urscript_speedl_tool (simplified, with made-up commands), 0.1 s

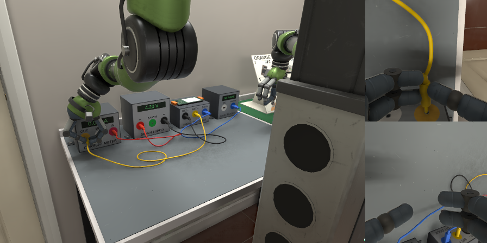R 309 279 876, -43 83 -36, -54 -56 -63, 26, tips 0 -22 129, 12 21 130, -12 21 130. L -287 348 660, -5 100 -2, -91 -6 -40, 4, tips 0 10 128, 12 -11 130, -12 -11 130. Base. Camera 392, 1 38 93, 100 -1 0

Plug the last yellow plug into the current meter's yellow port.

right: speedl(in_tool([0.000, 0.000, 0.000, 0.00, 0.00, 0.00]), a=5)
right: rq_move(201)
right: set_thumb([0.000, 0.000, 0.000])
right: set_index([0.000, 0.000, 0.000])
right: set_middle([0.000, 0.000, 0.000])
left: speedl(in_tool([-0.034, 0.004, 0.002, 0.00, 0.00, 0.00]), a=5)
left: rq_move(255)
left: set_thumb([0.000, 0.000, 0.000])
left: set_index([0.000, 0.000, 0.000])
left: set_middle([0.000, 0.000, 0.000])
set_base([0.000, 0.000, 0.00])
